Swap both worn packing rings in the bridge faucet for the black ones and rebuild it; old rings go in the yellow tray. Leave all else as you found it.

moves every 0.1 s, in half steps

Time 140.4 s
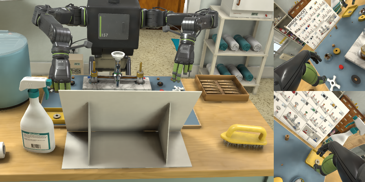C530 R447658514500600499517500401032t515523624i524570625m506571625r490541562l479540557e405615605 L555657558500600500525500597051t515486625i524420626m506420625r490460566l479461560e598620647

R568436561500484500500l500500502
R568440561502484499500r500500502
R572442562502482499500r500500502l500500501
R573448566500482500500r500500502
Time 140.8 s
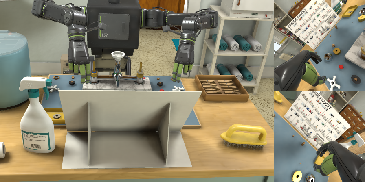C530 R460647525500600500527500404032t515523624i524570625m506571625r490541564l478539559e405606608 L555657558500600500525500597051t515486625i524420626m506420625r490460566l479461560e598620647

R574452568500484500500
R576456567499484498500r500499501
R578462568502484499500r500499501
R578466568502484499500
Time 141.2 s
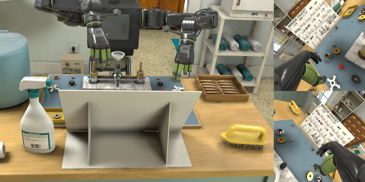C530 R476638539500600499539499408032t515523624i524570625m506571625r490541565l479539560e408600610 L555657558500600500525500597051t515486625i524420626m506420625r490460566l479461560e598620647

R579470570500482500500
R579476570500482500500e533476510
R580482572500484500500
R580490572502484499500
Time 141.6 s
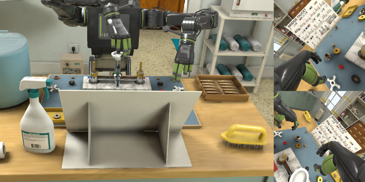C530 R496632556499600499552500414032t515523624i524570625m506571625r490540566l479539560e416595612 L555657558500600500525500597051t515486625i524420626m506420625r490460566l479461560e598620647

R580498572501484497500
R577514569499484498500
R569526561500484500500
R547534543500486500500
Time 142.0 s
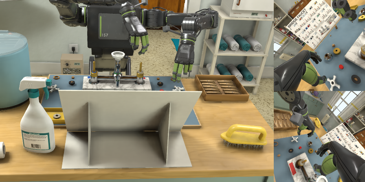C530 R513635570500600500561500421032t515523624i524570625m506571625r490540566l479539560e424594612 L555657558500600500525500597051t515486625i524420626m506420625r490460566l479461560e598620647

R523534524499490498500
R505522509
hold
hold
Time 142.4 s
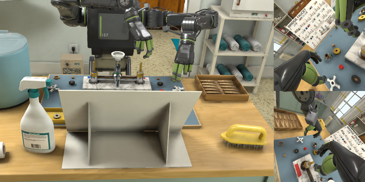C530 R516640573500600499565499424032t515523624i524570625m506571625r490540566l479539560e425595611 L555657558500600500525500597051t515486625i524420626m506420625r490460566l479461560e598620647

R499498503
R499502503t500494500i500506500m500505500
R497526503
R493552504m500505500e496510493
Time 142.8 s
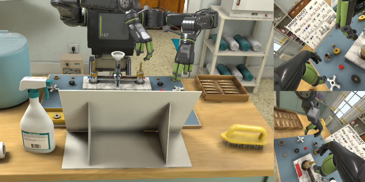C530 R516642573500600499565499424040t515519624i524575625m506574625r490540566l479539560e425596611 L555657558500600500525500597051t515486625i524420626m506420625r490460566l479461560e598620647

R494564506m500502500
R496562506500500500500
R495554504
R496546501
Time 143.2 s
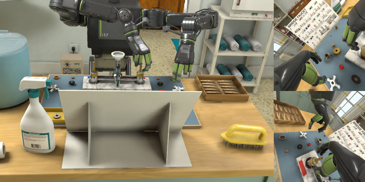C530 R515656574500600500565500424044t515517624i524576625m506576625r490540566l479539560e424599609 L555657558500600500525500597051t515486625i524420626m506420625r490460566l479461560e598620647

R499532503
R499522503
R496508501500500500500
hold
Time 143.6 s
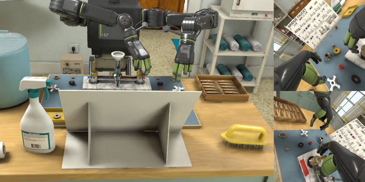C530 R515661574500600500565500424044t515517624i524576625m506576625r490540566l479539560e424602608 L555657558500600500525500597051t515486625i524420626m506420625r490460566l479461560e598620647

hold
R499498503
Rt500506500i500494500m500494500
Rt500512500i500488500m500488500
R499500503t500512500i500488500m500488500
Rt500510500i500490500
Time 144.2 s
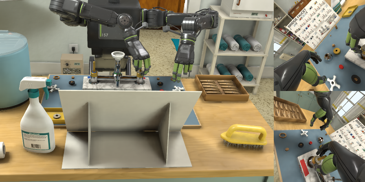C530 R515661574500600500565500424025t515527624i524566625m506567626r490540566l479539560e424602608 L555657558500600500525500597051t515486625i524420626m506420625r490460566l479461560e598620647

R499500503t501505498i499498499m500497498r500500499l500500499
Rt501505498m500498498r500500498
Rt501508498i499497499m500494498l500500498
Rr500501498
